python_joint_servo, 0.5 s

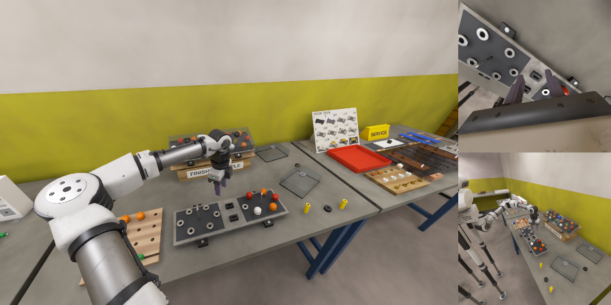R joints -39 105 87 107 -105 -89 -118, 701 -126 122, 1 0 -100, 76 -65 0, 42. Torso joints 619. Base. Camera 256 -26 583, 81 -25 -53, -29 -96 0
arm.servo_j([-0.688, 1.831, 1.514, 1.866, -1.826, -1.549, -2.051])
arm.gripper.move(0.042)
torso.move(0.619)
base.move(0.000, 0.000, 0.000)

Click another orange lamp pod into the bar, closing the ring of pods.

arm.servo_j([-0.967, 1.795, 1.513, 1.883, -1.792, -1.557, -1.790])
torso.move(0.618)
